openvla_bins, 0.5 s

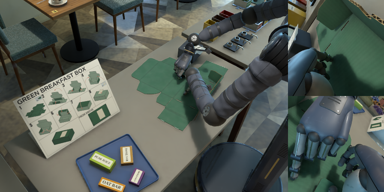R 222 -109 1551, -6 75 66, -57 52 -64, 27, tips 16 18 107, 16 76 107, 6 44 75, -9 40 66, -21 39 60. L 262 -50 1517, -23 54 81, -57 60 -56, 75, tips 15 15 122, 15 -108 123, 6 -44 75, -10 -40 66, -22 -39 60. Base. Camera 1071, 0 -69 -72

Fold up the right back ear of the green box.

131 105 112 128 128 128 95 127 123 130 127 132 130 128 128 128 128 128 128 128 128 128 127 110 109 128 128 128 104 128 129 128 128 128 128 128 128 128 128 128 128 128 128 128 128 128 128
